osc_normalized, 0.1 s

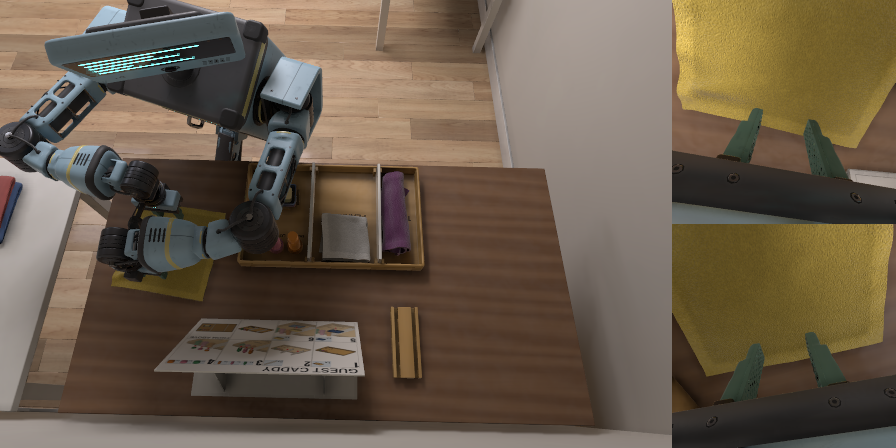R 376 -17 64, 0 -1 -100, 23 -97 0, 46. L 543 23 65, 0 1 -100, -23 97 1, 46. Base. Camera 682 579 1157, -37 -12 -92, -34 94 1

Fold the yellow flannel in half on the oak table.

[-0.002, 0.000, -0.013, 0.000, 0.000, 0.000, 0.16, -0.003, -0.006, -0.007, 0.000, 0.000, 0.000, 0.16, 0.000, 0.000, 0.000]
